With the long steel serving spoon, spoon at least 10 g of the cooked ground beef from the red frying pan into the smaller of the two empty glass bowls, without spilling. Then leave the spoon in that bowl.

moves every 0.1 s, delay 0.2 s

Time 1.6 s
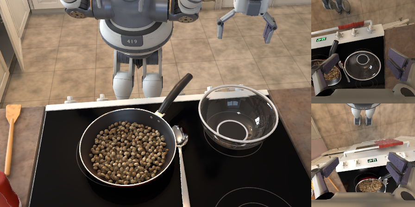C545 R473634493500600500600500493120e418605520 L565634451500600500600500493120e543610505

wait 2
L499503500501500501500
L499507499502501502500
L498512497503501503500e506503499
L497516496503501504500e508502499
L495520496504502506500e510503499
L493523496505503507500e511506498
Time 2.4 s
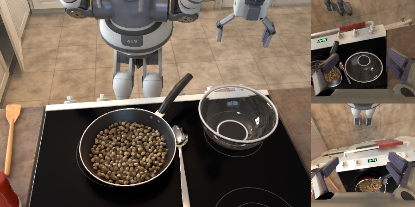C545 R473634493500600500600500493120e418605520 L564638450496600503600504492120e545611504

L490524496505504507500e513505498
L486525496504506507500e513505499
L482523495503507507500e515506500
L480521495502508506500e516506499
L478516495500509506500e518505500
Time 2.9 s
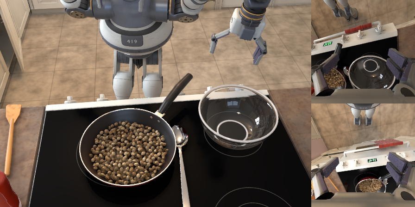C545 R473634493500600500600500493120e418605520 L557651448485598513597518483120e551614503

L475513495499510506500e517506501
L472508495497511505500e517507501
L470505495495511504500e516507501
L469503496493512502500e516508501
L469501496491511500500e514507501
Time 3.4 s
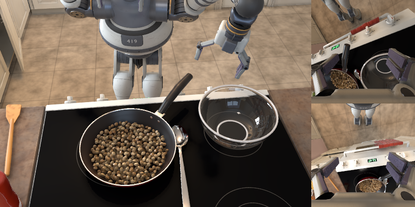C545 R473634493500600500600500493120e418605520 L546656445480597513592523468120e559617503

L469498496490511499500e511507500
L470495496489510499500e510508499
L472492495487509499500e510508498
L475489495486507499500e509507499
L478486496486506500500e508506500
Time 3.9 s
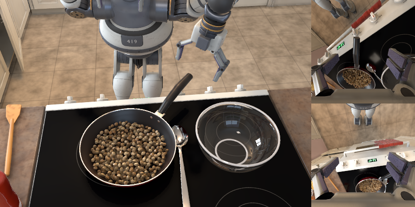C545 R474634493500600500600500493120e418605520 L530654443484599496584512447120e564621503

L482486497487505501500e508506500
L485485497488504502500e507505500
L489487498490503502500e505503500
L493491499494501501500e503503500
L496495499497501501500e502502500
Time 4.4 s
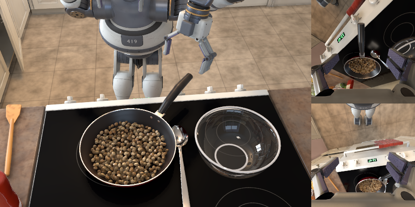C545 R473634493500600500600500493120e418605520 L522648442483596479580501440120e567623503

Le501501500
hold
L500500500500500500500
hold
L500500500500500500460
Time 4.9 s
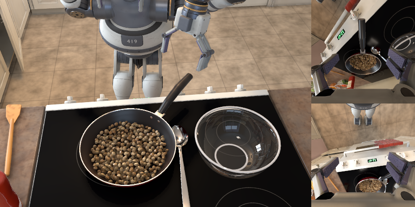C545 R473634493500600500600500493120e418605520 L521647441482595476580500439120e568623503

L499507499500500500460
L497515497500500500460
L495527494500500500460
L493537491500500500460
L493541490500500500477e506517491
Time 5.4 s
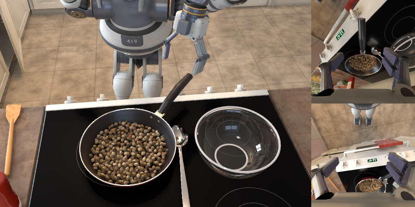C545 R473634493500600500600500493120e418605520 L520652440482595476580500439079e569625502

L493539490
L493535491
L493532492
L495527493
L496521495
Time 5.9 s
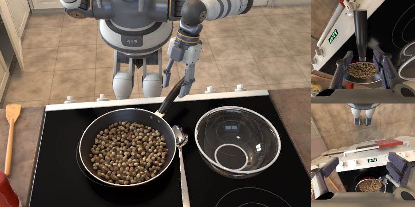C545 R473634493500600500600500493120e418605520 L517671435482595476580500439056e570632498

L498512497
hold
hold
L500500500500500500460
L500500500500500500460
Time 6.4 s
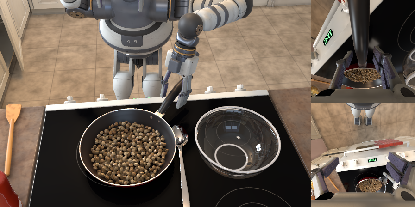C545 R473634493500600500600500493120e418605520 L516677434482595476580500439056e570634497

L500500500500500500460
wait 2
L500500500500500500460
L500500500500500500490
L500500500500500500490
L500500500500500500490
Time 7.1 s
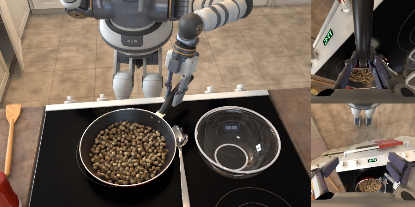C545 R473634493500600500600500493120e418605520 L516677434482595476580500439026e570634497

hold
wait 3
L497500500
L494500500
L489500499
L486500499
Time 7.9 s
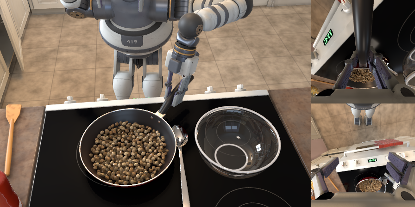C545 R474634493500600500600500493120e418605520 L515677434482595476580500440026e570633497

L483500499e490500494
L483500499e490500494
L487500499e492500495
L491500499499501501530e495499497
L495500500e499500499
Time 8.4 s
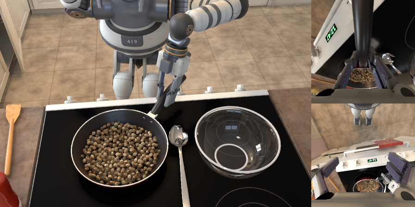C545 R474634494500600500600500493120e418605520 L508677433482596476580500440026e565633494

Le501501500
hold
L501500500500500500500
hold
L500500500
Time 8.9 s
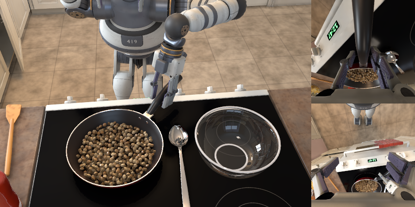C545 R473634493500600500600500493120e418605520 L506677433482595476580500440056e564633494

hold
hold
hold
L500492500
L500484499
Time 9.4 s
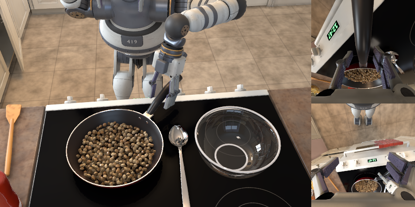C545 R473634493500600500600500493120e418605520 L506677433482595476580500440056e564633494

L501474497499498500500
L502470493497496501465
L505475482493490502500
L507484470489484503500
L510493461485479504500e499500499
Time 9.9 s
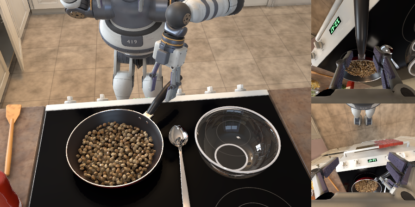C545 R473634494500600500600500493120e418605520 L507666430482594471583499445056e561628495

L510496457483477505500e500503498
L511502456483477505500
L511507456483477505500
L510513459483478504500
L510516462484479504500
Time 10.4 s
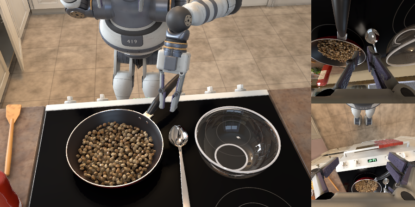C545 R473634493500600500600500493120e418605520 L512665410492582443598496480021e559629494

L508515470488483503500
L506511479491488503500
L502506489
L501503496497498500500e500503498
Le501502499
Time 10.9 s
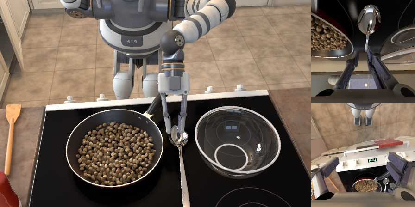C545 R473634493500600500600500493120e418605520 L516671397504571429600499505021e555631491

hold
hold
hold
L502507499
L504514497
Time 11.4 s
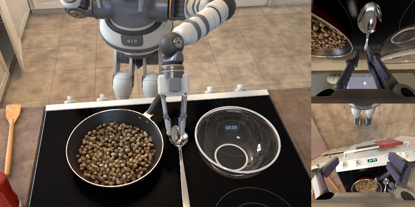C545 R473634493500600500600500493120e418605520 L516671396505570428600499506021e555631490

L507524495
L507528494501500501500
L507526492
L505520491e500512494
L503514490e498512493
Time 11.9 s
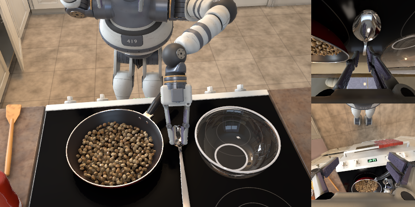C545 R473634493500600500600500493120e418605520 L519681394505570429600499506021e556636489

L502512490
L502510491
L501506494
L501503497
hold
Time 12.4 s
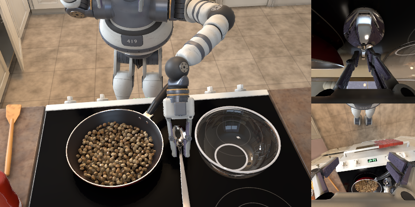C545 R473634493500600500600500493120e418605520 L520687389505571429600499506021e555640486

hold
L500501500500500500479
hold
hold
hold
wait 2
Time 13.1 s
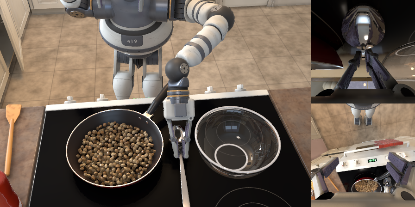C545 R473634493500600500600500493120e418605520 L520687389505570429600499506007e555640486

hold
hold
R499500498501499497460 L499495502
R498500495501498494460 L498489504
R495500490502497489460 L497480508
R493499487503495485500 L495473512
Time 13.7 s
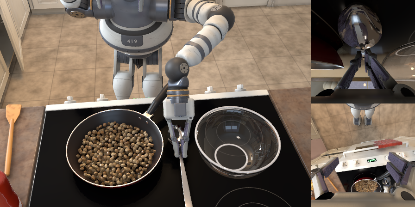C545 R473634493504600501600497494120e416605519 L519686390504570429600499506007e555639487

R492499484504494483460 L494467514
R492499483505494481460 L494462514
R493500482505494481460 L494458516500501500500e502483510
R492500482504494481460 L494456520499504500500e508484513
R492499483504493481465 L493462532498512501500e526487521
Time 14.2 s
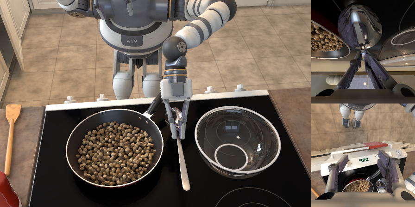C545 R470634485531595509595468502071e403612514 L517669397504570429600500505007e556631491

R492499483504494480500 L493470544496520503500e544493529
R493498483504494481500 L492477555495526504500e556503535
R493499483504494481500 L493483561495530505500
R492499483504493481500 L492486563495532505500
R492499483505494481500 L492485564495533505500
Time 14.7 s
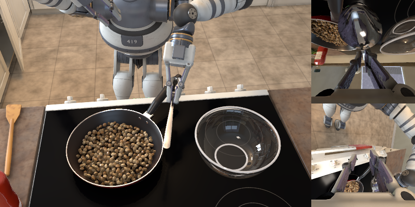C545 R466633476559578520579439508036e394624507 L513655419477564426596503472007e577630505

R492499483505494481500 L491485565494533504500
R492499483504494481500 L491485565494533504500
R491499483504493481500 L491485564494533505500
R491499483504494481500 L492485564494533505500
R492499483504494482500e505524486 L492485564494532505500
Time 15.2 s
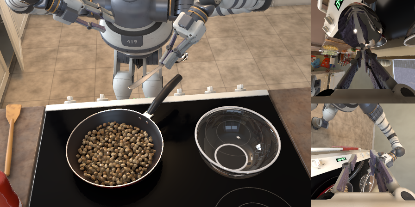C545 R462632468578553533553416511036e391635501 L509648451436553444567503426007e595642522

R492499484504495483500 L493485562494531504500
R494500488504495487500 L494488550496526504500
R497498493502497491500 L496491535497519503500
R499500497501498495500 L497496519499511502500
hold
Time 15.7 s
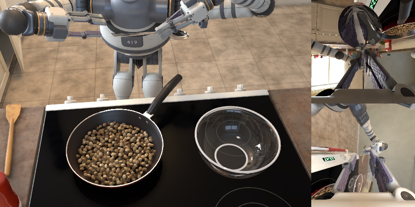C545 R458632461585530543529405509036e394644496 L507642477414544474529499404007e601651529

L500500501500501500500
hold
hold
R507501503499500500500
R515503506498500500500
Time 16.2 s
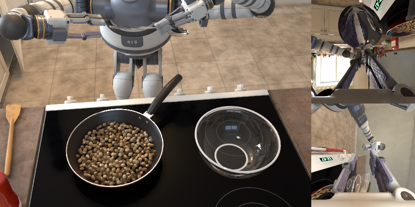C545 R458632461585528544527404508036e394645495 L506642479413544477525498403007e601651529

R524506510497499499500
R528508513496499499500
R527509513
R522507511
R516505508
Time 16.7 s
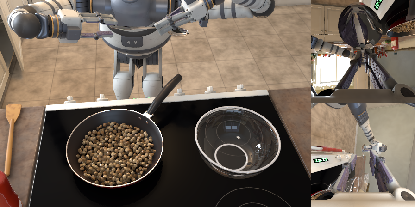C545 R470635466585530543527405513036e392646496 L506642479413544477525498403007e601651529

R511504506e500507498
R506503503e499506500
R502501501500500499500
hold
R500500500500500500464
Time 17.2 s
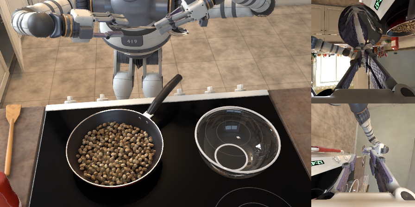C545 R474637468585529543526404513036e392647496 L506642479413544477525498403007e601650529

hold
L500499500
hold
hold
hold
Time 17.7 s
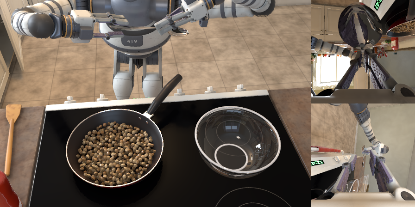C545 R474637468585529543526404513025e392648496 L506641478413544477525498403007e601650529

hold
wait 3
L500500500501500500527
hold
hold
hold
